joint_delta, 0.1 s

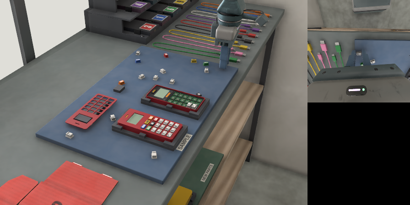R joints 40 33 23 115 -21 36 -4, 483 -162 27, 0 0 -100, -2 100 0, 19. Torso joints 482. Camera 302 816 556, 31 -76 -57, -92 -38 0

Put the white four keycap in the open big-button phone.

R500500500500500500500490
